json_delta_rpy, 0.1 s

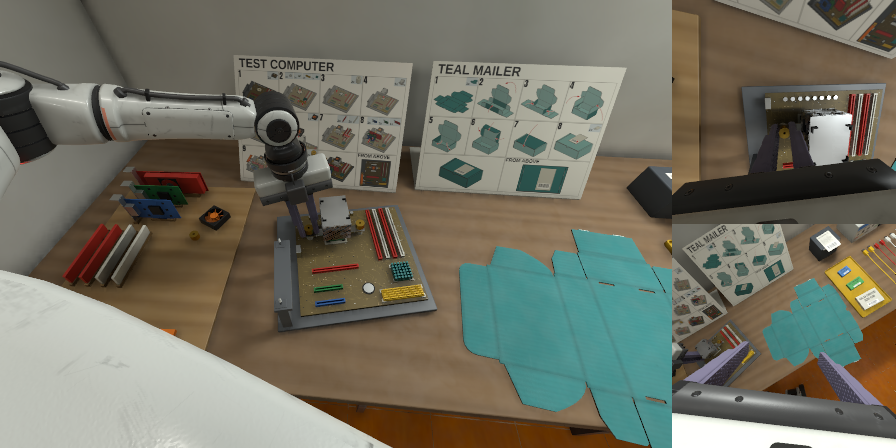R 369 -219 389, 42 3 -91, -34 -92 -19, 128. L 474 240 50, 6 -10 -99, 62 -78 11, 19. Base. Camera 141 30 529, 59 26 -77, 40 -92 0

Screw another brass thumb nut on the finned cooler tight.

{"left": {"rotation": {"roll": 1.1, "pitch": -1.0, "yaw": -12.0}, "grip": 0.10}}
